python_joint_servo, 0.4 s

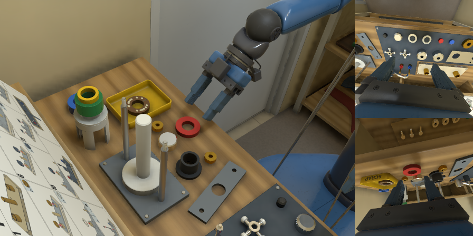R joints -4 -15 103 2 -44 -3, 497 -184 59, 70 7 -71, -10 100 0, 52. L joints 1 0 123 0 -107 -1, 466 221 185, 28 0 -96, 0 100 0, 94. Torso joints 757. Base. Camera 916 297 703, -41 -54 -73, -84 54 6
right.servo_j([-0.062, -0.256, 1.806, 0.035, -0.766, -0.054])
right.gripper.move(0.052)
left.servo_j([0.017, 0.003, 2.140, 0.005, -1.864, -0.017])
left.gripper.move(0.094)
torso.move(0.757)
base.move(0.000, 0.000, 0.000)

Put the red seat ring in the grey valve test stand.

right.servo_j([-0.056, -0.234, 1.767, 0.042, -0.749, -0.063])
right.gripper.move(0.074)
left.servo_j([0.017, 0.003, 2.139, 0.005, -1.863, -0.017])
